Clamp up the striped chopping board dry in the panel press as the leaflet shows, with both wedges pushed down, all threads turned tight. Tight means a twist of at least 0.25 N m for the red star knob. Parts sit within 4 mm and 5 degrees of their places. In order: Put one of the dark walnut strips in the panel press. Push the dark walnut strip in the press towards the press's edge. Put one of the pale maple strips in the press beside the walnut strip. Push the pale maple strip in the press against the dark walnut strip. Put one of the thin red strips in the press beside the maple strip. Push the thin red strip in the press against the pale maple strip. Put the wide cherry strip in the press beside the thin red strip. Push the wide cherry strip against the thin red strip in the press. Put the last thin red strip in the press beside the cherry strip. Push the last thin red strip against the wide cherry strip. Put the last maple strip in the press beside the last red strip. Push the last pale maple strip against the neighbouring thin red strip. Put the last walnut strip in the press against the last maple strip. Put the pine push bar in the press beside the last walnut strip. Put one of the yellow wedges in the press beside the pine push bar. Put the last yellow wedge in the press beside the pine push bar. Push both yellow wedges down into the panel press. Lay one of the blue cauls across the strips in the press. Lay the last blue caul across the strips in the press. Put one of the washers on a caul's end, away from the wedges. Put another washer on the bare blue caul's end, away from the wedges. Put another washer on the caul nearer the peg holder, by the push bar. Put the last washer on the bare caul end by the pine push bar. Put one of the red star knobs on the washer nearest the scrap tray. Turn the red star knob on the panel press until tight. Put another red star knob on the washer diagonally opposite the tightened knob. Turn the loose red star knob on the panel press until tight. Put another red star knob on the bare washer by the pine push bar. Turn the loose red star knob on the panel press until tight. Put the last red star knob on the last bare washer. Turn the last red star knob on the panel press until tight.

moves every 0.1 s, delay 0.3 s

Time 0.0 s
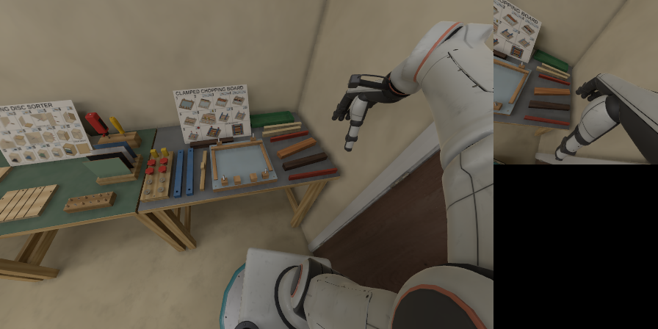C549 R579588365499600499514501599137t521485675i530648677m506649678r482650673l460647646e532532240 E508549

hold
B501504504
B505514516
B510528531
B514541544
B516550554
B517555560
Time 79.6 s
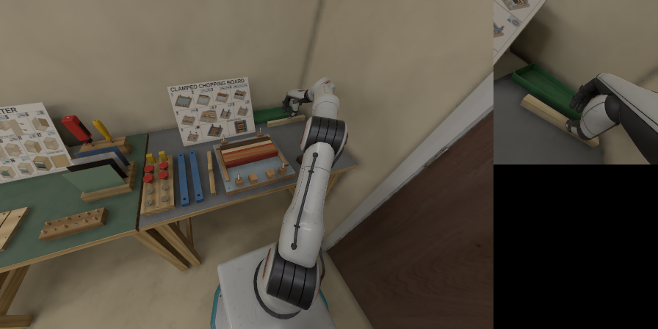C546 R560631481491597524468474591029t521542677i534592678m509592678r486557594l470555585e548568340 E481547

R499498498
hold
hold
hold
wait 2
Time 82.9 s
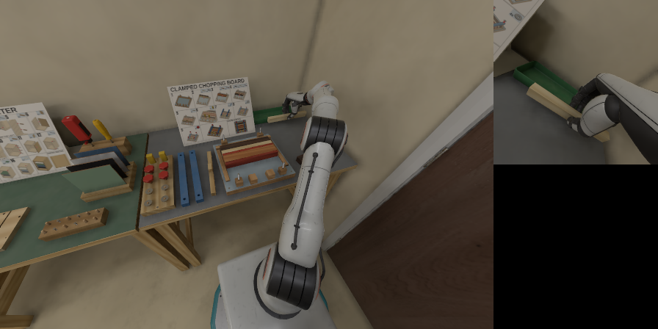C546 R559635481491597524468474591016t522549676i534586677m510586677r486559580l469559573e548568340 E481547

B460516500
B470512501
B485506500
hold
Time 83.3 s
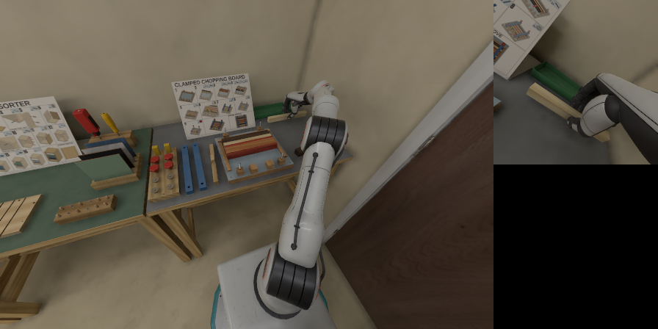C546 R559634481491597525468474591016t522549676i534586677m510586677r486560580l469559572e548568342 E481547

hold
hold
hold
R500485498
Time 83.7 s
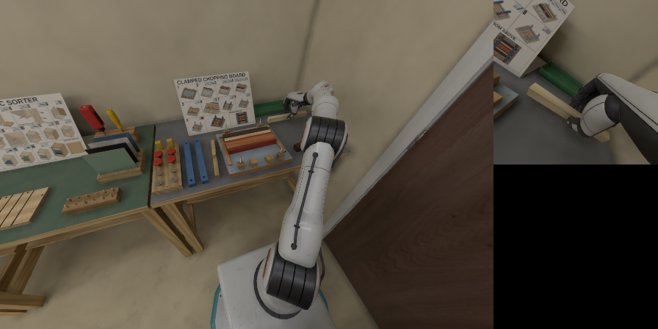C546 R559634481491597525468474591016t522549676i534586677m510586677r486560580l469559572e548568339 E481547

R499473498
R497458495
R494454490
R487464478
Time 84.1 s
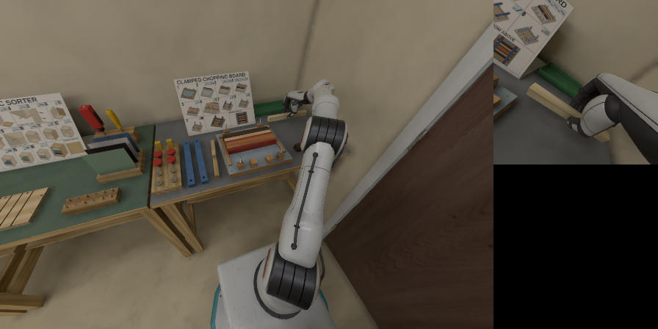C546 R559631481491597525468474591016t522549676i534586677m510586677r486560580l469559572e548568339 E481547

R479482465
R474495458
R472501453
R472506452
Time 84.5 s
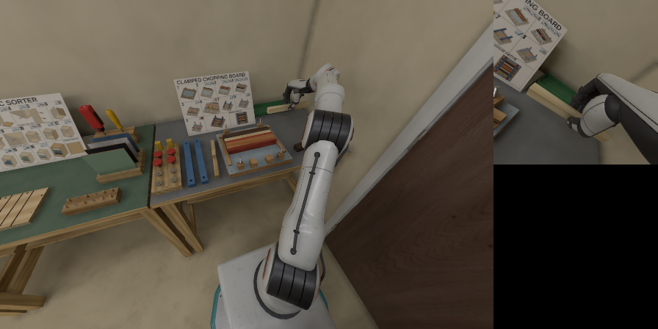C546 R556616475491596525468474591016t522549676i534586677m510586677r486560580l469559572e545560334 E481547

R471506451
R471506452
R470506451
R470506451
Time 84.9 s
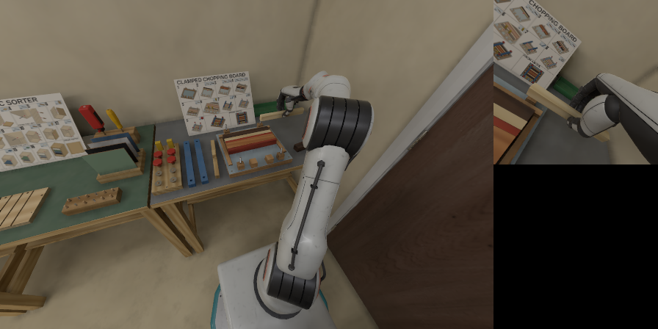C546 R544617455492596526469473591016t522549676i534586677m510586677r486560580l469559572e538544315 E481547

R471506452
R471507452
R471506452
R471506452
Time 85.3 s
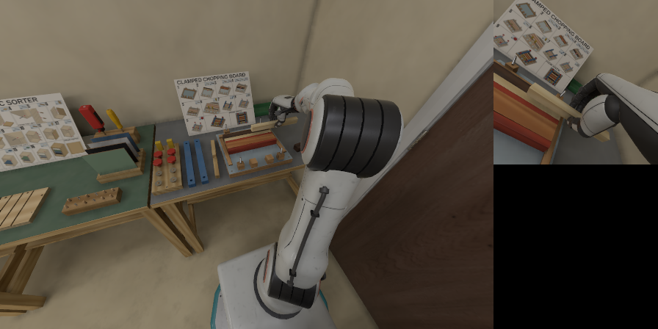C546 R532620434492596526469473591016t522549676i534586677m510586677r486560580l469559572e531535296 E481547

R472506453
R472506454
R474506456
R480509467
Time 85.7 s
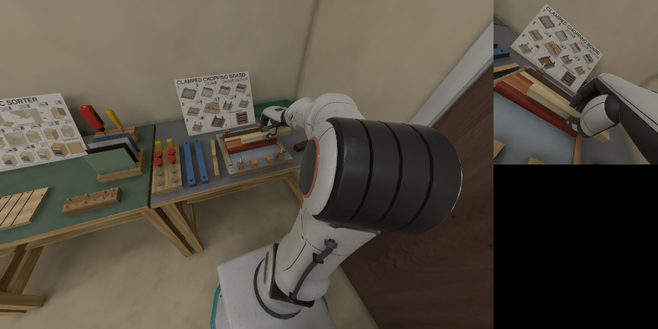C546 R519623414492596526469473591016t522549676i534586677m510586677r486560580l469559572e525531277 E481547

R489512482
R496510494
hold
hold
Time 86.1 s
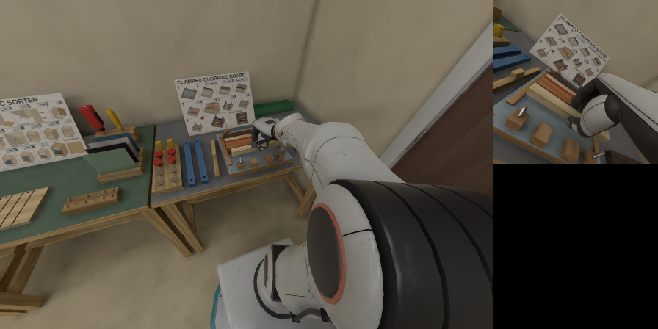C546 R510626398492596526469473591016t522549676i534586677m510586677r486560580l469559572e523532259 E481547

hold
hold
hold
R501500501
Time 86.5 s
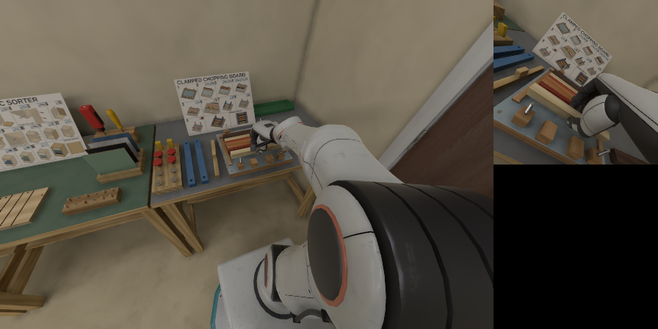C546 R509628397492597525468474591016t522549676i534586677m510586677r486560580l469559572e523532259 E481547

hold
Rt505538484r499501499
hold
R500499500500501500500
hold
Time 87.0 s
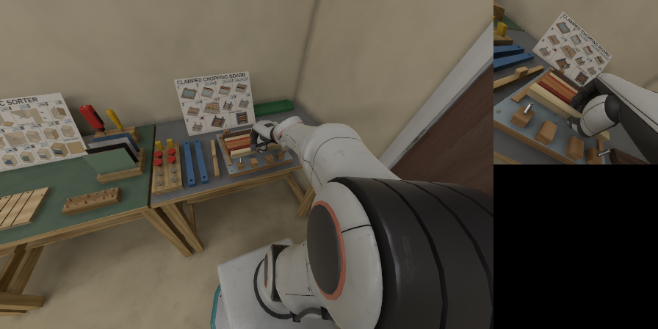C546 R510628397491597524468474591016t522549676i534586677m510586677r486560580l469559572e523532259 E481547

hold
hold
hold
R500501500498499499500
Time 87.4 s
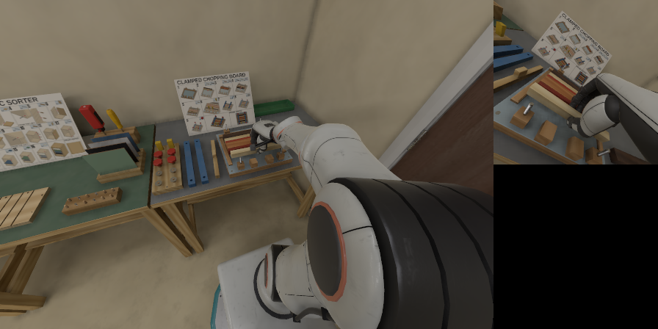C546 R509628397492597524469474591016t522549676i534586677m510586677r485561579l469559572e524532259 E481547

R500504500496499498500
R500508501496499498500
R500511500
R500512500
R500511499t503529489i498486495m498486494
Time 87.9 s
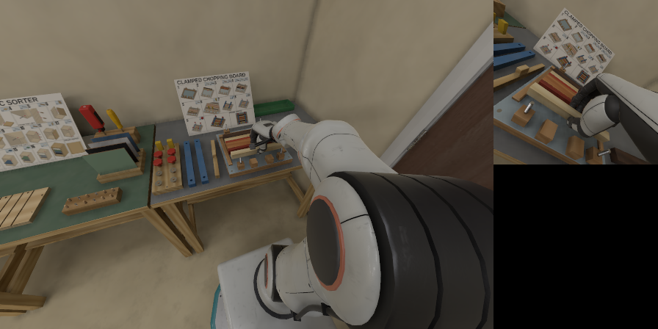C546 R509630397493598521467478592016t522549676i534586677m510586677r485561579l469559572e524532261 E481547

R501506499t501510497i499495498m499495498
R501501499501500500500t500499500i500501500m500501500l500500501
Rt500499500i500501500m501501500l500500501
R500501499501500500500t500499500i500502500m501502500l501500500
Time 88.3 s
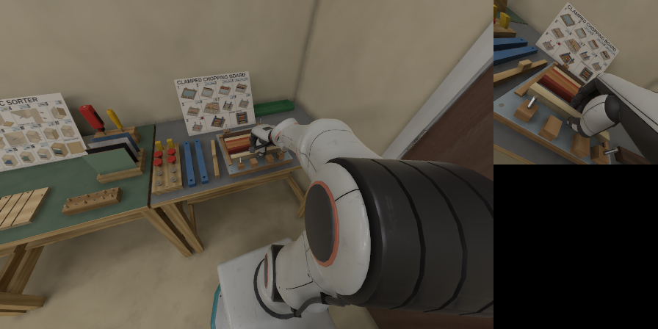C546 R509635397494598520467479592016t522549676i534586678m509586677r485561579l469559572e524531264 E481547

R500500500501500501500t500498500i500502500m500502500l501500500
R500499500502500501500t500497500i500502500m500502500
R500495501503500501500t500490500i500508500m500508500r500498505l501498503
R499491501504501502500t500487500i500513500m500512500l500498504
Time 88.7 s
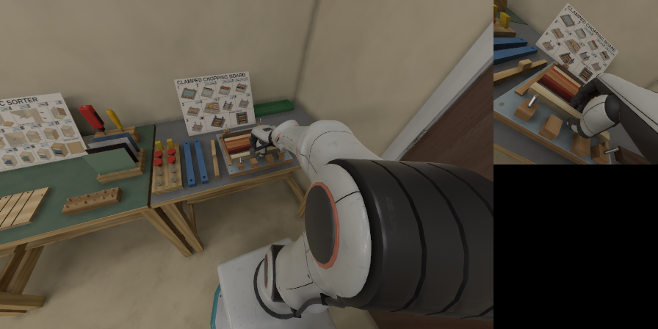C546 R510635397494598521467478592021t522547676i534588678m510588678r485561579l468559573e524531264 E481547

R498492503506501503500i500510500r501498510l501497508
R498495505507500503500i500504500m499505500r500499507l501499505
R498497510r500500505
R496498514r500500503l501500502
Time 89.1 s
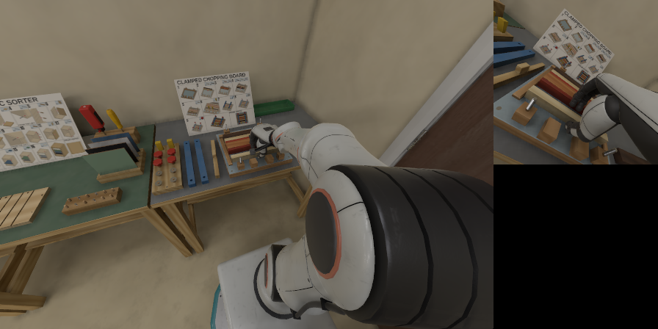C546 R509633398492596525468474591038t522538676i534597678m510596678r485559583l469557575e524531262 E481547

R495499515r500500503l500500502
R495500514501501500500l500500502
R495499513r500499502l500500502
R496499512l501500502
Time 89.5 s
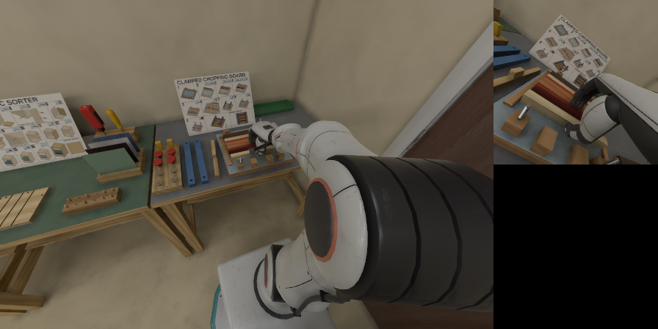C546 R507631403489595531469467589048t522532676i534601678m509601678r486558591l470556581e524531265 E481547

R498499507t499500500r500499501
hold
Rl500499501
R500499500
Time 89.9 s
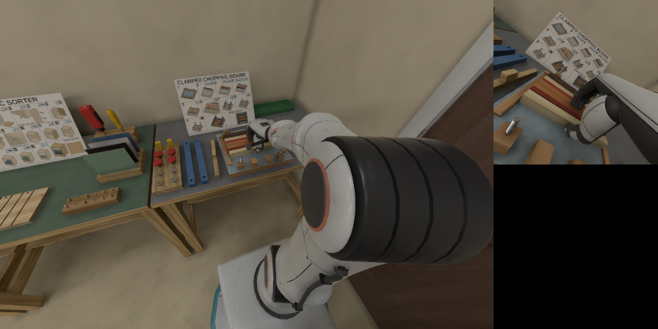C546 R505632409490594531470467589048t522532676i534601678m509601678r486557593l469556584e524531270 E481547

R500499500
hold
Rt501501500
hold
hold
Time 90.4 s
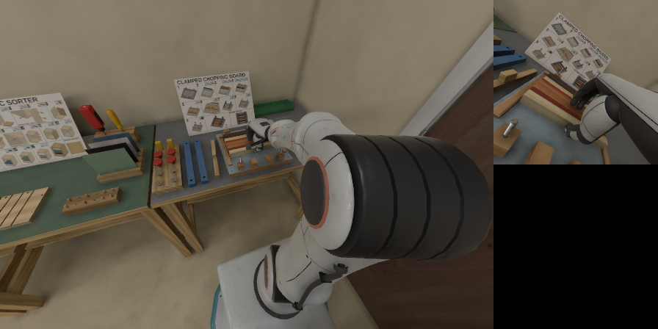C546 R505631409490594532470467589048t521531677i534601678m509601678r486557594l469555585e524531271 E481547

R502490497
R505481496t500502500i500499500m500498500
R520482502499499500500t500505499i500498500r500500499l501501499
R536491509497498499500t501514497i499494499m500494498r500501496l501501497
R547498513495498498500t500502500i500499500m500499500r500501500l501500500
R550502514495498498500t499496501r500500501
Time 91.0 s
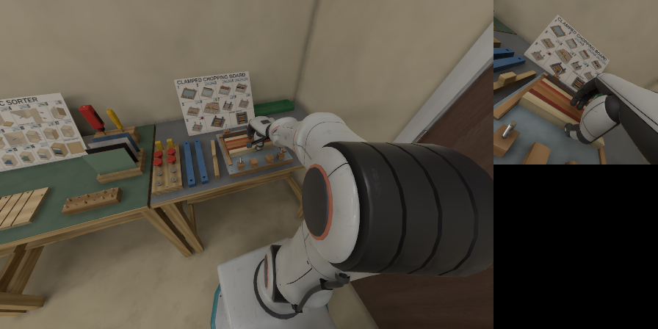C546 R506627408489594532470466589047t522532677i534600678m509601678r486557594l469555585e524531268 E481547

R551503514496498498500t499492502m500503501
R549503513497498498500r500500501
R549502513496498498500
R549502513496498498500
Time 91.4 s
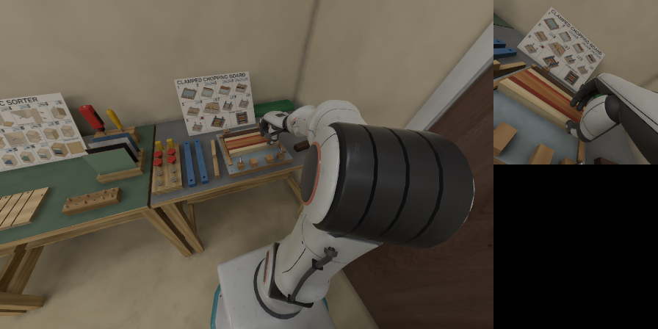C546 R521625412490596527467471590036t522540675i533597677m509597677r486557592l470556584e525531276 E481547

R551502514496498498500
R550502514496499498500
R549502514497499498500
R548502513497498497500
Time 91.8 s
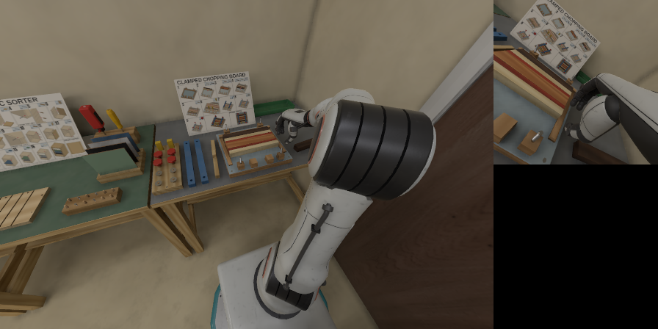C546 R545627418491598520462478590044t521534677i534599678m509600678r486557594l470555585e532533289 E481547

R548502513497498497500
R548502513497498498500
R546502512497499498500
R541503511497499498500
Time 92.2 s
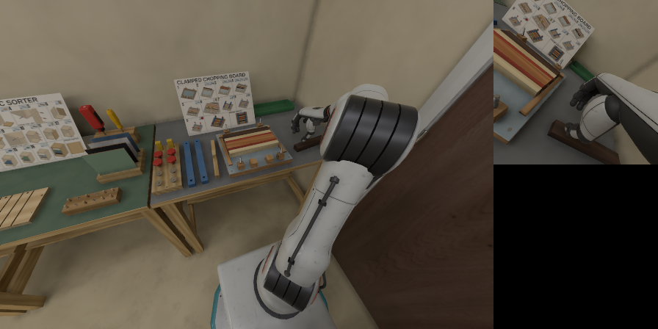C546 R567628424493599514459484590045t521534677i534599678m509600678r486557594l470555585e542538302 E481547

R525507507
R512510503500500499500
R503506500500500499500
hold
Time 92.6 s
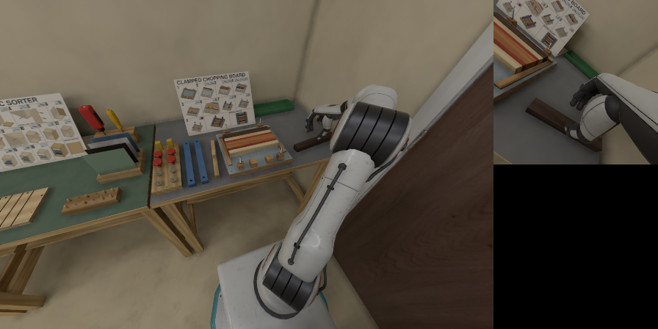C546 R585629429495599509456489589045t521534677i534599678m509600678r486557594l470555585e553547313 E481547

R499499499
hold
hold
hold
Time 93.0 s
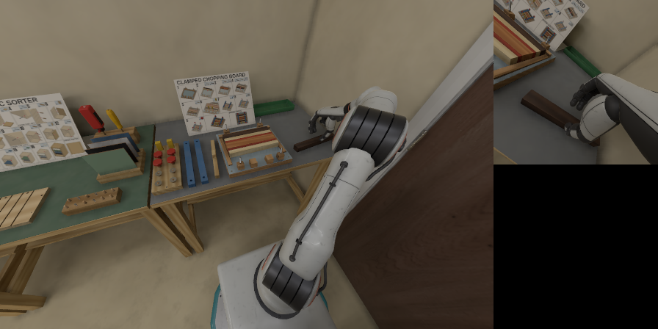C546 R590633431495600508455491589045t521534677i534599678m509600678r486557594l470555585e555549315 E481547

R498498499
R498498498
hold
hold
hold
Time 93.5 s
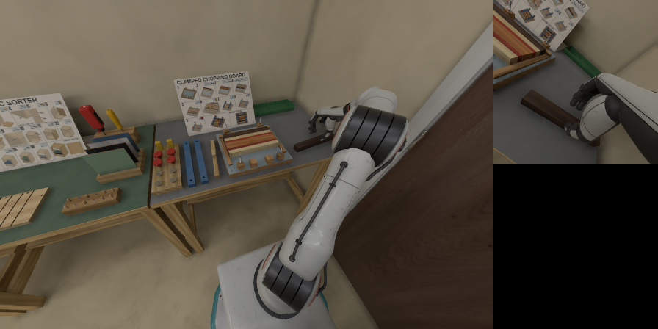C546 R590633431496600508455491589045t521534677i534599678m509600678r486557594l470555585e555549315 E481547

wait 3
R499505499
R499512499
R499517499
R499516499
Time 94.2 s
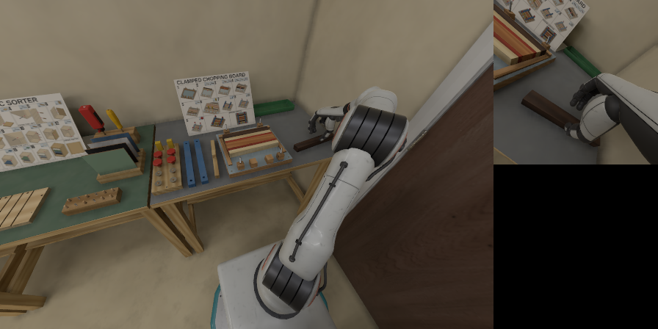C546 R590633430496600508455491589045t521534677i534599678m509600678r486557594l470555585e555549315 E481547

R500513499
R499509499t500504500i500499500m500498500
R499505499t500506500i500493500m500492500
R499502499t500506500i500490500m500489500
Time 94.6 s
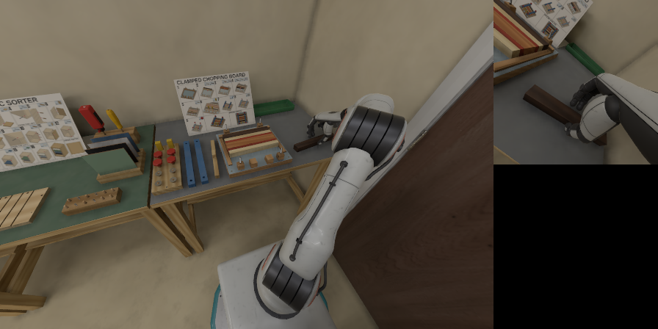C546 R590640430496600508455491589045t521534677i534599678m509600678r486557594l470555585e556550316 E481547

Rt500501500i500496500m500495500
Rt500501499i500501500m500501500
Rt501517496i499495498m500495497r500500498l500500498
Rt503531490i498487496m499487494r500500496l500500496
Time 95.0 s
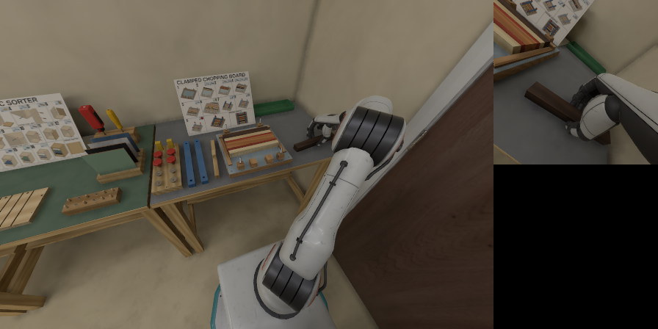C546 R590642430496600508455491589034t521538677i534592678m509592678r486557594l470555585e556550317 E481547

R500497500t504540485i497481494m499481492r500500496l501500496
R499487499t504538486i497481494r500500496l501501496
R496477498i497480494r500500496l501501496
R484471492r500500496
R470473485500501500500r500501496l500501497
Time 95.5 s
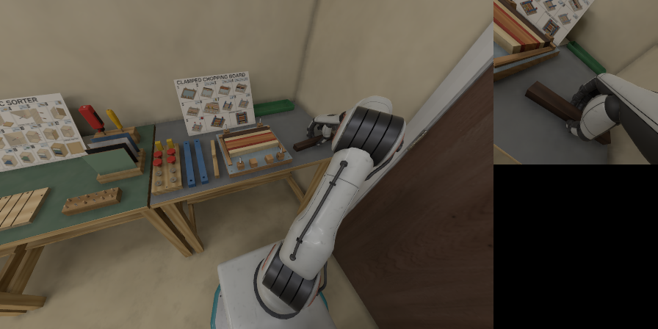C546 R590642430496600508455491589030t521541676i533593678m509592677r486557590l470555581e556550317 E481547

R460477481500502500500r500501496l500501497
R455482479500502500500
R452484478500502500500i498481494r499501496l500501497
R453484478500502500500
